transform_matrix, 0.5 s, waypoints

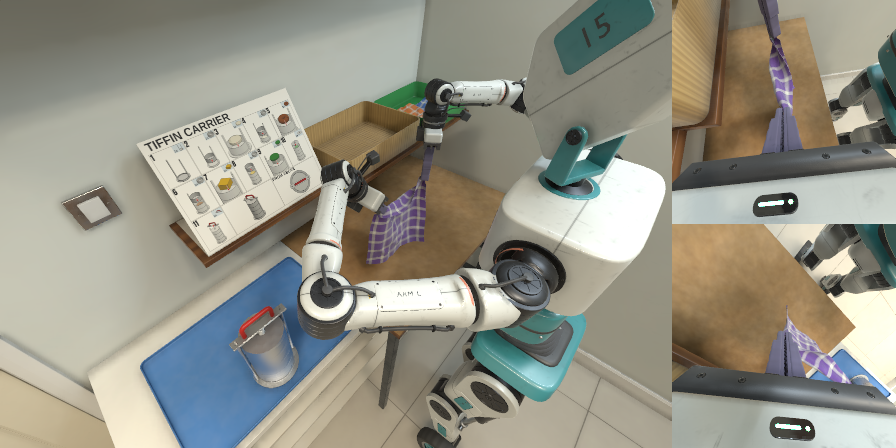R 438 -133 313, -6 9 -99, -54 83 10, 2. L 437 91 317, 0 -64 -77, -100 0 0, 2. Base. Camera 30 641 900, 54 -49 -69, -70 -71 -5
right matrix: -0.837 -0.544 -0.056 0.438 -0.547 0.833 0.088 -0.133 -0.001 0.104 -0.995 0.313; gripper: 0.002
left matrix: 0.002 -1.000 0.000 0.437 -0.766 -0.002 -0.643 0.091 0.643 0.001 -0.766 0.317; gripper: 0.002
base: 0.000 0.000 0.000

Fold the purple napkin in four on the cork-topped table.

right matrix: -0.809 -0.584 -0.065 0.443 -0.587 0.804 0.092 -0.136 -0.002 0.113 -0.994 0.313
left matrix: -0.019 -1.000 0.025 0.442 -0.765 -0.002 -0.643 0.093 0.643 -0.031 -0.765 0.316; gripper: 0.003
